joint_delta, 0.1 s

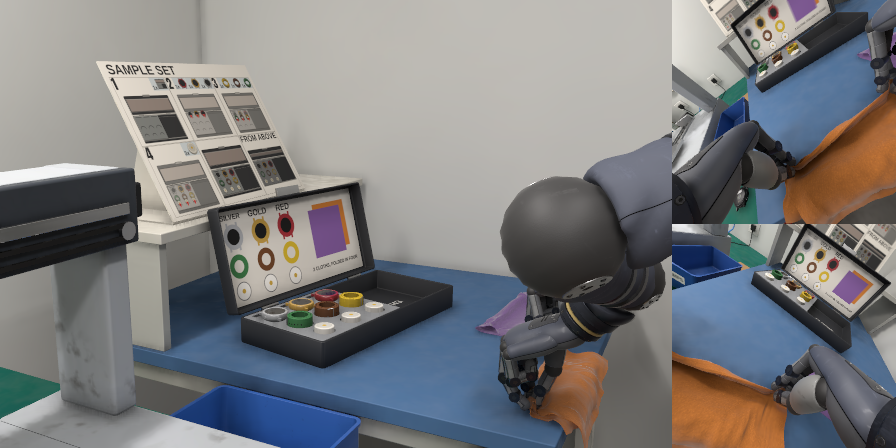R joints 39 26 -62 100 22 -64 51, 532 -21 27, -1 14 -99, 96 27 3, 0, tips 14 38 125, 25 47 125, 4 47 126, -10 43 56, -22 42 51. L joints 62 47 -104 121 13 -77 110, 457 163 21, 8 -8 -99, -96 -26 -6, 0, tips 15 -38 126, 24 -49 125, 3 -48 126, -10 -43 56, -22 -42 51. Torso joints 767. Base. Camera 27 961 432, 69 -70 -20, -71 -70 0

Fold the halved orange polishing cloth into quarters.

R500500500500500500500500t503520493i496492497m501491495r500500500l500500500 L489481489494457463506500t502477492i498505498m502509495r500501500l501500500 B500500500
